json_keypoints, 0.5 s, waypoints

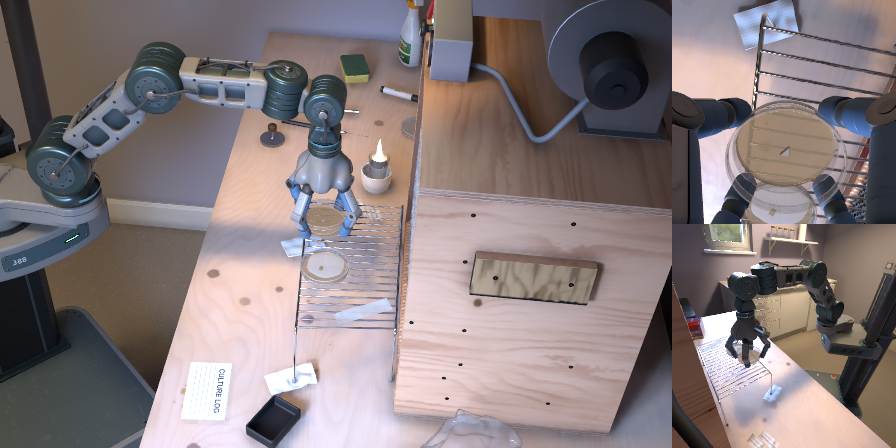R 520 454 171, 0 0 -100, 97 22 0, 81, tips 0 -49 157, 51 0 157, 0 51 157, -49 0 157. Camera 1534 -392 1302, -57 49 -66, 63 77 3
{"arm": {"points": [519.2, 454.5, 291.4, 470.4, 443.2, 171.2, 568.8, 465.6, 171.6], "thumb": [0.0, -48.9, 157.3], "index": [50.9, 0.0, 157.4], "middle": [0.0, 51.0, 157.4], "ring": [-49.1, 0.0, 157.4]}}

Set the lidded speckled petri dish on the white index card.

{"arm": {"points": [558.8, 310.0, 311.6, 517.1, 300.4, 191.5, 601.1, 319.4, 191.7], "thumb": [0.0, -42.0, 156.8], "index": [41.3, 0.0, 156.2], "middle": [0.0, 40.2, 155.8], "ring": [-39.1, 0.0, 155.9]}}
